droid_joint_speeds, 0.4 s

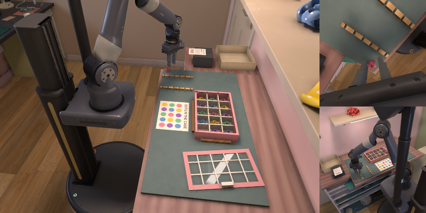R joints -47 32 96 0 53 85, 342 304 90, 0 0 -100, -62 -79 0, 27. Torso joints 500. Base. Camera 391 -794 734, -8 75 -66, 99 10 0

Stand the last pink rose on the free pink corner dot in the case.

[-0.21, 0.17, -0.06, -0.01, -0.11, 0.47, 0.75, 0.000, 0.000, 0.000, 0.000]
